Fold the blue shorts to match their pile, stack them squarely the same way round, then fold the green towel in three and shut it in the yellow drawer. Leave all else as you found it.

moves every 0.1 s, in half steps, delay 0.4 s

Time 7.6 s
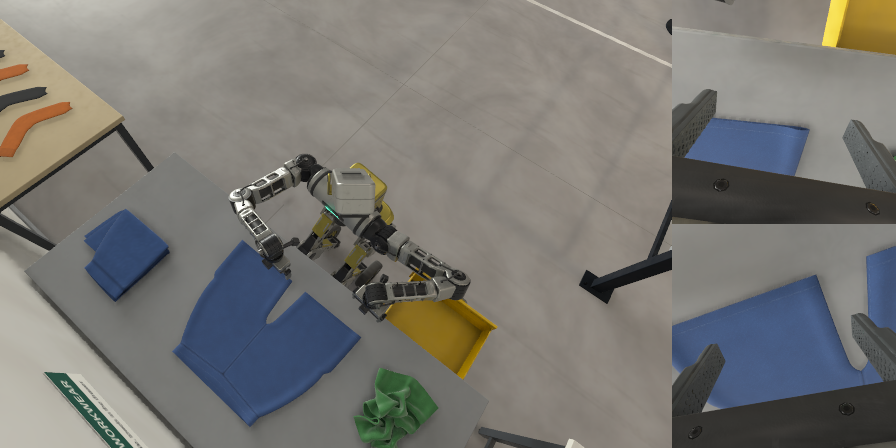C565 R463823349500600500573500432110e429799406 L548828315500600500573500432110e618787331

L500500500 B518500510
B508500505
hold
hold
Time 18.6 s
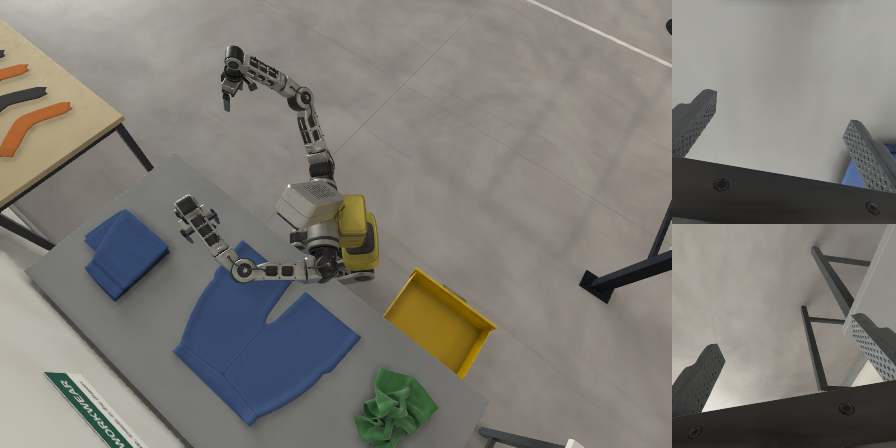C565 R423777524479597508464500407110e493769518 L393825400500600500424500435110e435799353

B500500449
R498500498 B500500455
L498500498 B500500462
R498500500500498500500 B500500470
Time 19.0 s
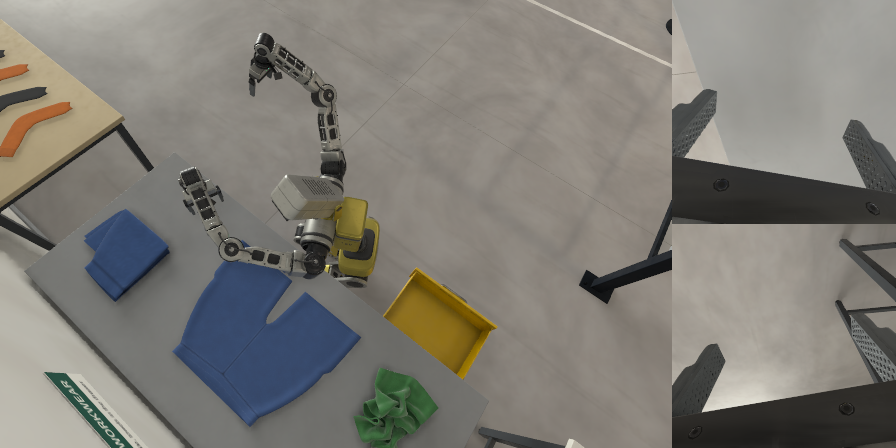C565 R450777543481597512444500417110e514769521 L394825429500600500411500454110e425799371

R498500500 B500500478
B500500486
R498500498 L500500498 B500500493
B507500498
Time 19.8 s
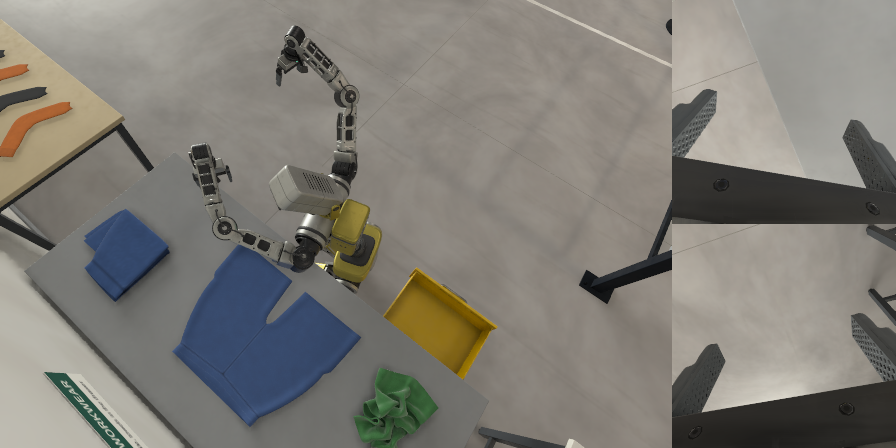C565 R470777552483597515433500426110e529769521 L397825447500600500406500467110e419799386

B542500500
B529500499
B512500500
B501500503
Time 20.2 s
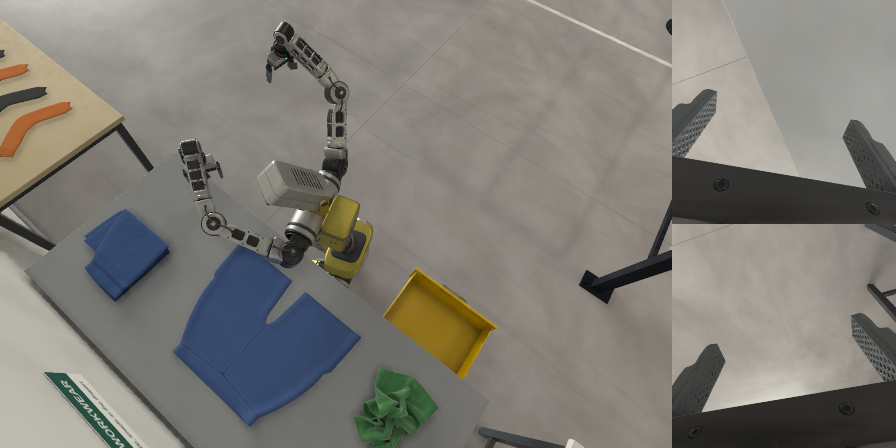C565 R451777559483597515433500426110e512769529 L379825455500600500406500467110e402799393

B497500507
B499500512
B500500518
B501500523
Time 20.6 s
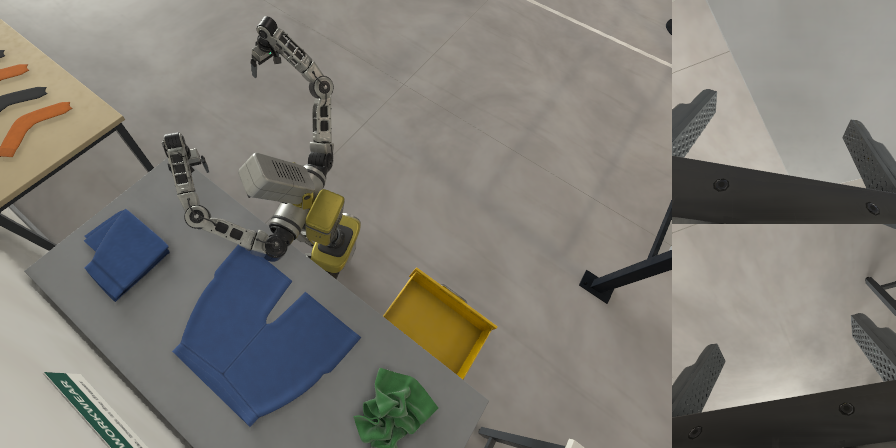C565 R444777563484598515433500426110e504769532 L372825458500600500406500467110e395799396

R498500500 L500500498500498500500 B500500528
R498500500 B500500533
B500500538
B501500543
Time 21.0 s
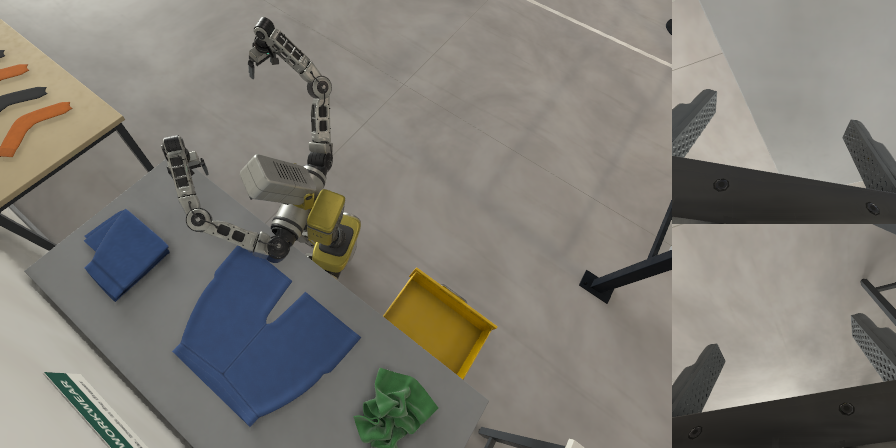C565 R437777559483597514437500422110e499769532 L371825451500600500407500462110e397799390

B501500547
L498500498 B500500551
B500500556
B500500560
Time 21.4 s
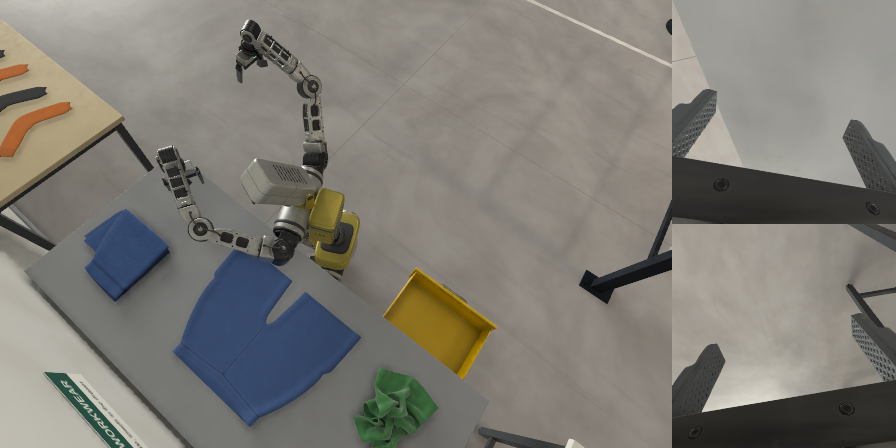C565 R424777553481597512445500416110e486769531 L369825439500600500412500453110e401799379

R498500498 B500500563
B500500566
B500500570
B500500573
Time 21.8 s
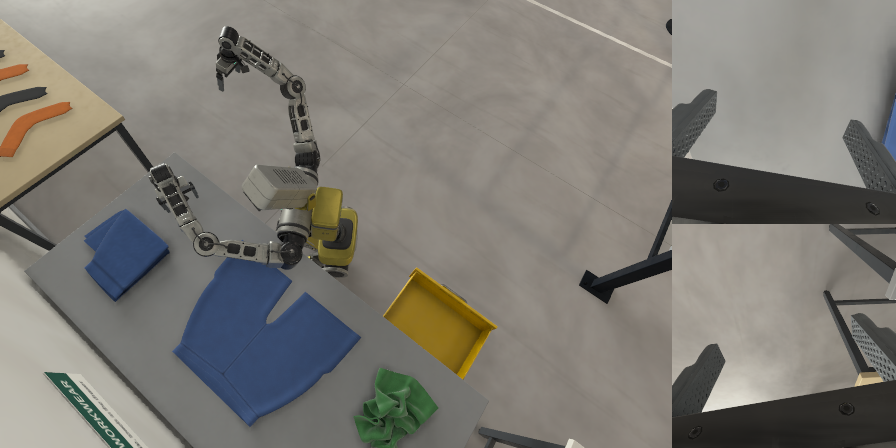C565 R401777537479597509462500408110e468769528 L368825414500600500422500437110e410799363

B500500575
R500500500 B500500577
B500500580
B500500582
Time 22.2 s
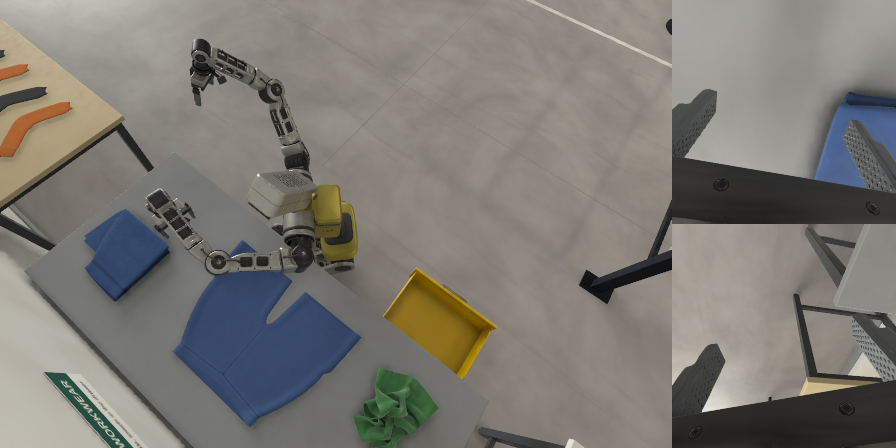C565 R381777517478597505479500402110e446769519 L371825391500600500435500424110e424799346

B500500583
B500500584
B500500585
B500500585
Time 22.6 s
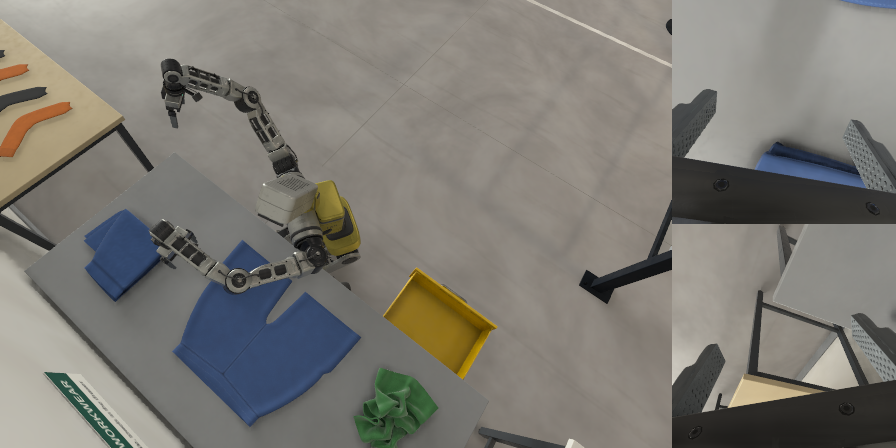C565 R360777483478598499506500400110e424769504 L384825358500600500458500409110e444799331

B500500585
B500500585
B500500585
B500500584
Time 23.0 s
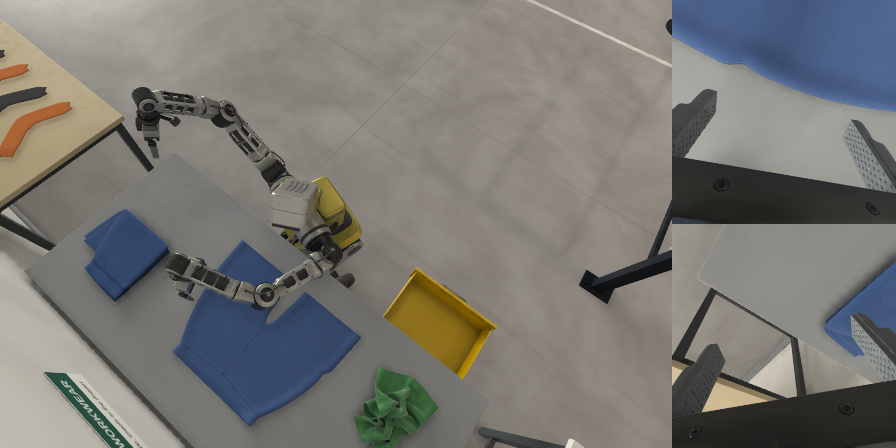C565 R350777450479598494529500404110e405769483 L402825335500600500480500402110e470799321

L502500500 B500500583
B500500581
L500500500 B500500579
B500500577
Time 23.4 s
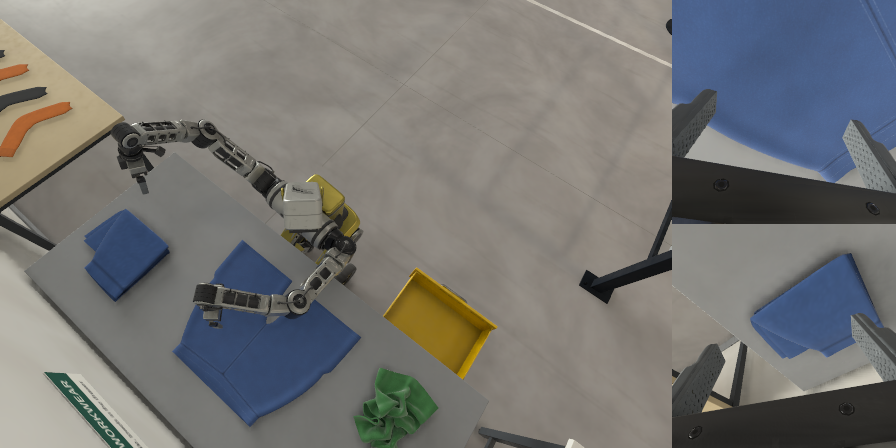C565 R347777411481598488553500415110e393769457 L428825313500600500506500400110e497799317

B500500575
B500500573
B500500570
B500500566
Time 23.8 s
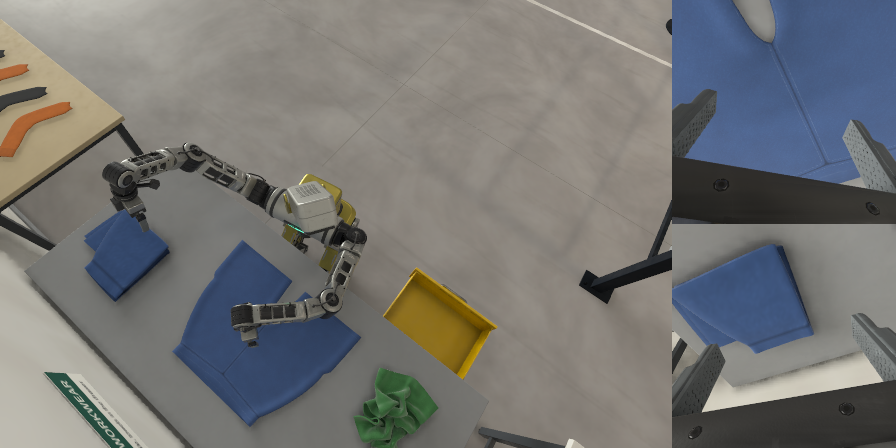C565 R354777375485598484572500430110e387769431 L456825300500600500530500405110e522799321

B500500562
B500500559
B500500555
B500500551
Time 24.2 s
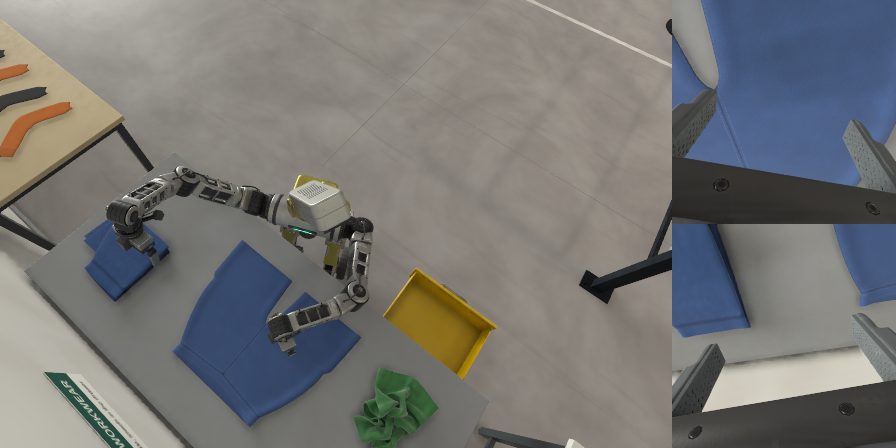C565 R370777342489598481587500450110e388769407 L487825294500600500552500415110e543799328

L498500500 B500500547
R498500500 B500500542
B500500537
B500500532
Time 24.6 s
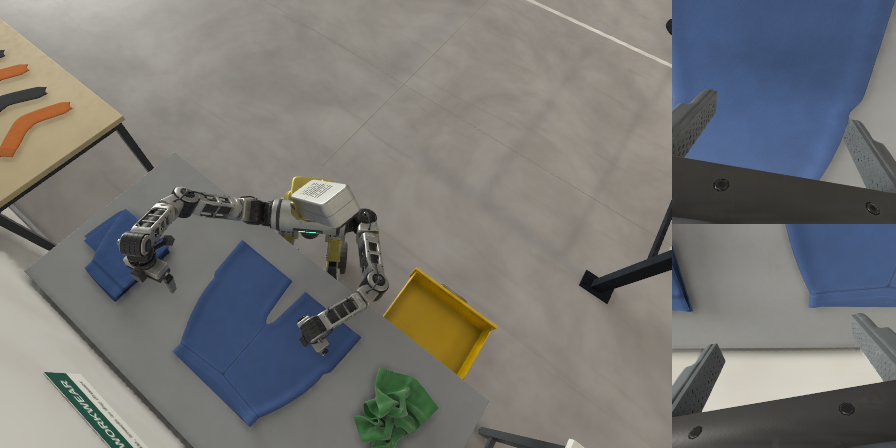C565 R384777324492597479593500464110e392769389 L507825294500600500565500424110e559799338

R500500502 B500500528
B500500523
B500500517
R498500502 L498500500 B500500512
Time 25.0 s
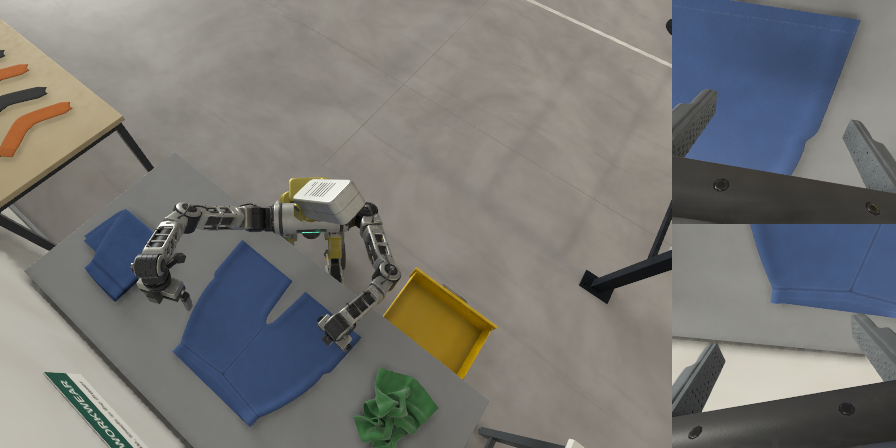C565 R397777311495597478597500476110e396769377 L523825296500600500574500432110e568799346

B500500507
hold
hold
R511508491498502500460 L500502498500500500460
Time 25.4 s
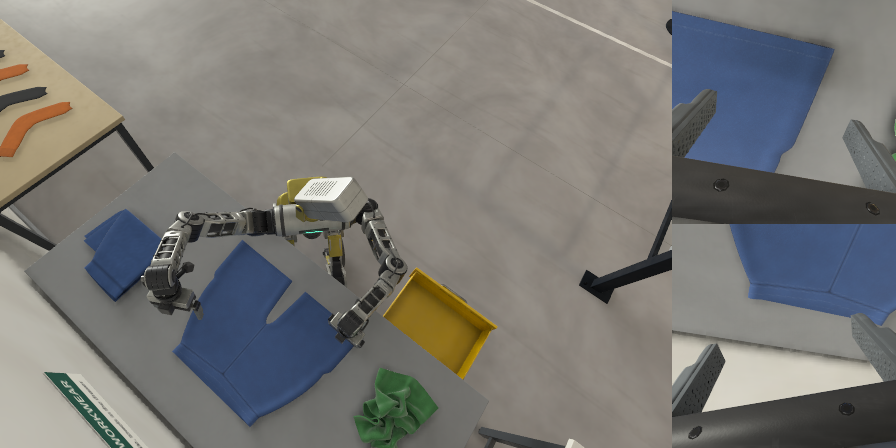C565 R404777305496597478598500482110e399769372 L531825298500600500578500437110e572799350

R525518479496506502460e495512487 L502504496500500500460e502494502
R536528468496508504460 L503508494500500500460e502492502
R541534462494510503475 L503508494500500500470e502494502
R549540457492512503500e507510477 L503510494e502496502
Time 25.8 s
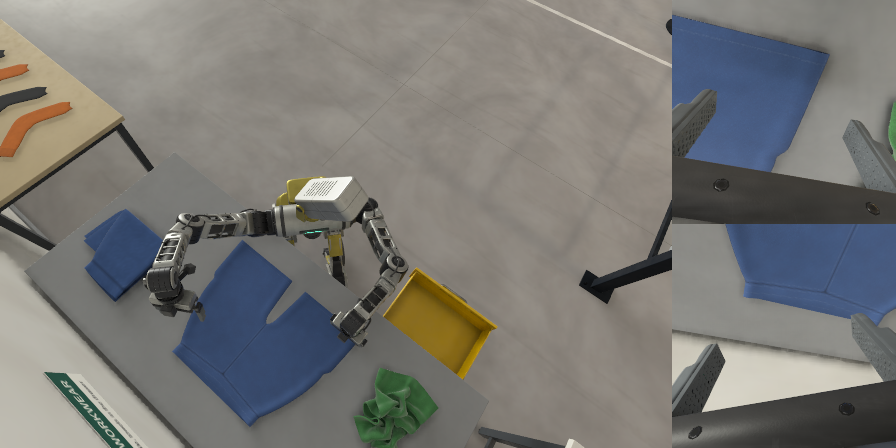C565 R405778304496597477598500482090e399770371 L532825298500600500578500438106e572799350

R554546452492514503500e508516469 L505512493e502498502
R554550448492514503500 L505514491e500496500
R552550450492514503500 L503516492e502498500
R550550449490514503500 L503516494
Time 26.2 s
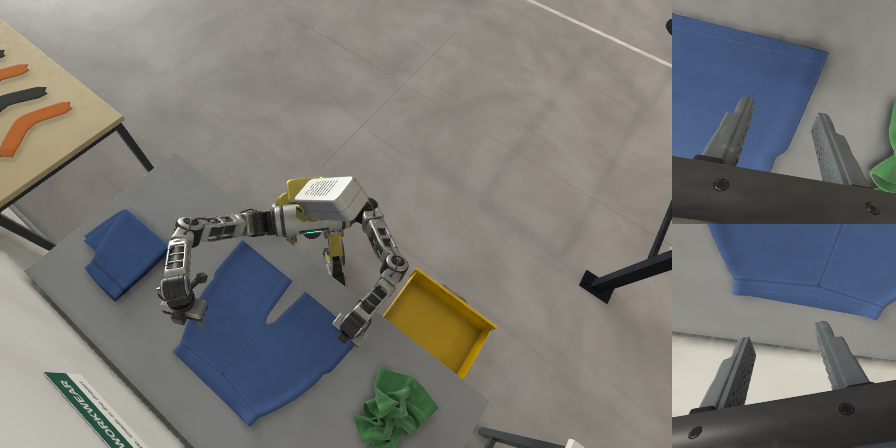C565 R415785296491596473597502474045e399772367 L532827297500600500578500438045e572798351

R550552449489514505500 L503516494
R548554449489514505500 L503518494
R548554449490514503500 L502518496
R546554451492514503500e535518460 L502518496
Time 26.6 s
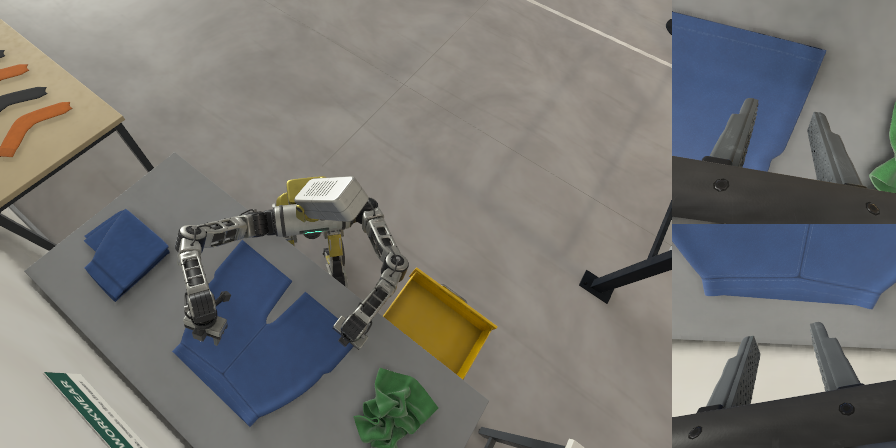C565 R425795286486594469594502465045e403774360 L533830295500600500578500438045e573798351

R544556451492516503500e537520458 L500520498
R544558451490516503500 L500520498
R544558451489514505500 L500520498
R542558450489514505500 L500522500
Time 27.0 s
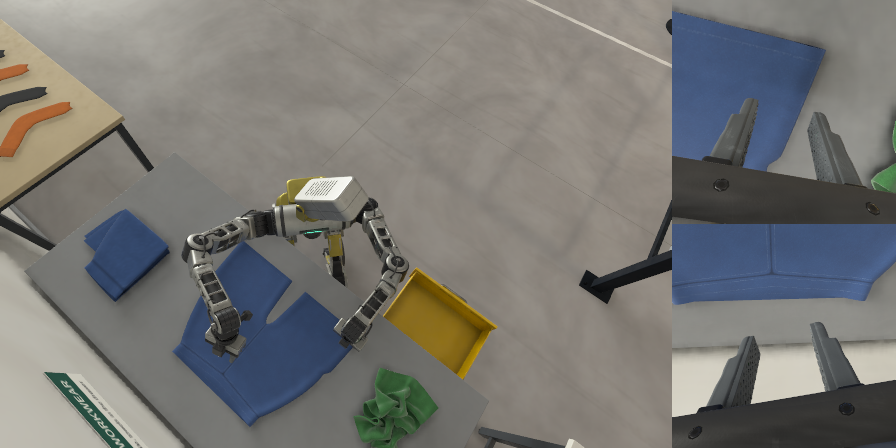C565 R435807274479591464589502455045e411776352 L533834294500600500578500438045e574800350

R542560450489514505500e549536457 L500524500
R540560452492512503500 L500524500
R540564452494508501500 L500524500
R537564454 L500526500
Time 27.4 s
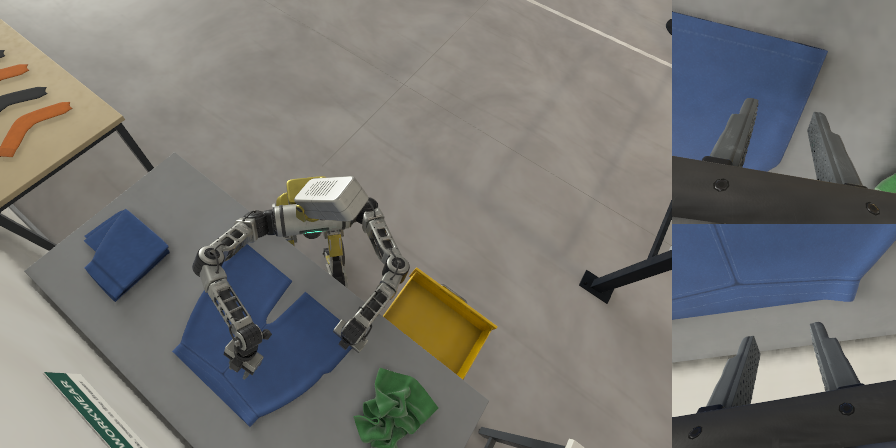C565 R445820263472588461583502444045e421780343 L533838294500600500578500438045e575803350

R535564454 L500528500
R529562457 L500526500
R524556463 L500524500
R518544468 L500520500
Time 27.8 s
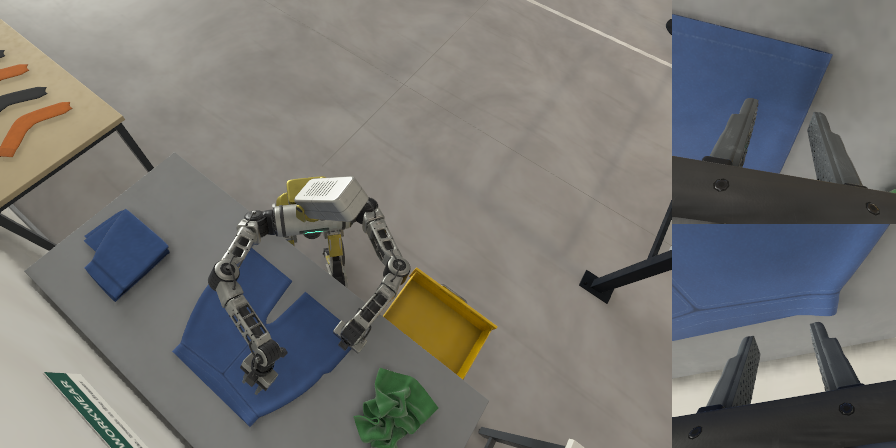C565 R454833253467585459578500438045e433790334 L533843294500600500578500438045e576806350

R513534477 L500514500
R507518489
L500502500
hold
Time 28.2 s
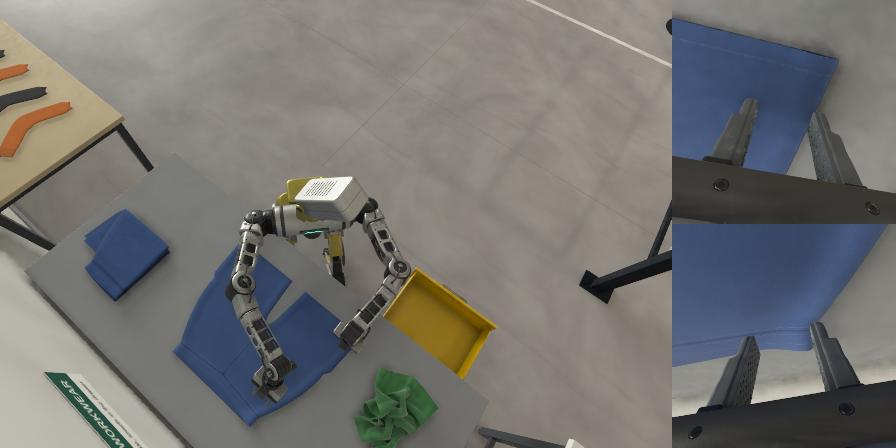C565 R460847243467585459578500438045e444801329 L533850294500600500578500438045e577808349

R500500500
R500502498 L500502500
R497510494 L500510500
R493516493 L500520500
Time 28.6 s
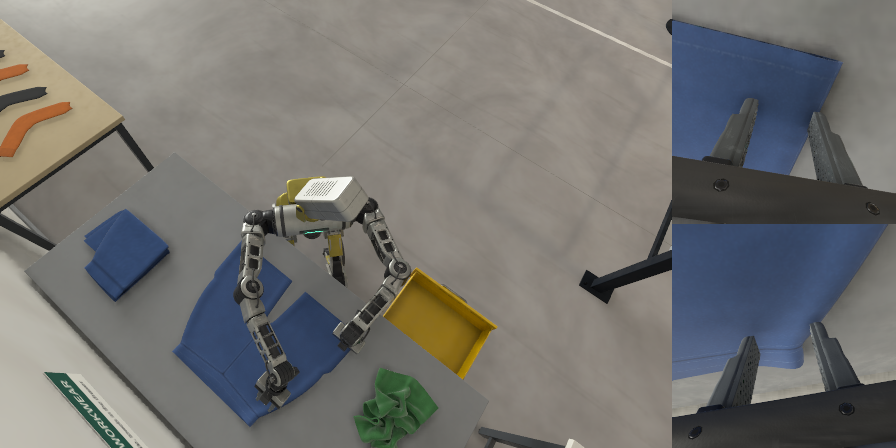C565 R461850242467585458578500438045e446803329 L533850294500600500578500438045e578809349

R495512493 L500524500
R496506496 L500520500
L500512500
L500512500
L500510500
